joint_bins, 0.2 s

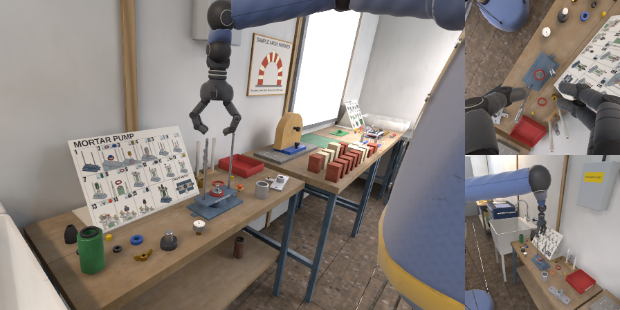R joints 108 39 -117 105 -73 9 121, 750 -244 302, -2 -2 -100, 84 54 -2, 53, tips 0 -39 163, 15 37 164, -15 37 164. Torso joints 806. Base. Camera 149 401 528, 59 -74 -33, -76 -64 9

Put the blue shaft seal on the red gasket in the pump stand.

122 114 130 126 133 125 148 89 128 128 128 128 128 128 128 128 128 128 128 128 128
